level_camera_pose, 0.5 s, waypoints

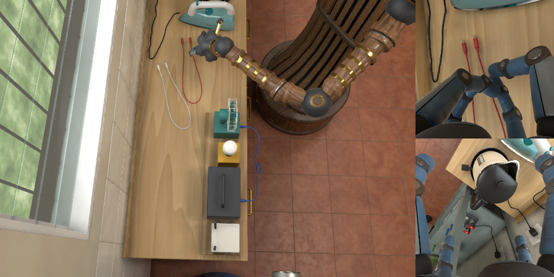R 83 1215 1319, -4 100 -3, -99 -4 13, 195, tips 0 -110 179, 109 0 179, 0 109 179, -109 0 179. L -15 1473 926, -32 79 52, 85 -1 53, 23, tips 0 21 163, -21 0 148, 0 -21 163, -23 0 181. Base. Camera 1560, 1 95 31, 100 -1 0
R521804580496600497401496513195t500500500i500500500m500500500r500500500 L496868482468579552585499553023t500500500i500500500m500500500r500500500 B500500500

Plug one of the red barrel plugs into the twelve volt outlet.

L488874490470578554587500549023i494500488r519500490
